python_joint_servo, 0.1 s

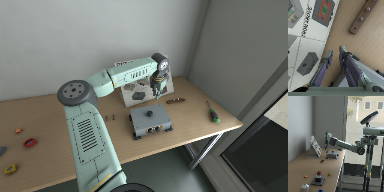R joints -25 108 82 96 82 86 -14, 738 -248 87, 22 -10 -97, -85 -51 -14, 20. Torso joints 598. Base. Head -16 37. Camera 240 -23 491, 77 -21 -61, -27 -96 0
arm.servo_j([-0.429, 1.880, 1.436, 1.679, 1.434, 1.506, -0.244])
arm.gripper.move(0.020)
torso.move(0.598)
base.move(0.000, 0.000, 0.000)
head.move(-0.272, 0.652)

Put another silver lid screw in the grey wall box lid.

arm.servo_j([-0.257, 1.866, 1.490, 1.527, 1.422, 1.526, -0.254])
head.move(-0.271, 0.652)
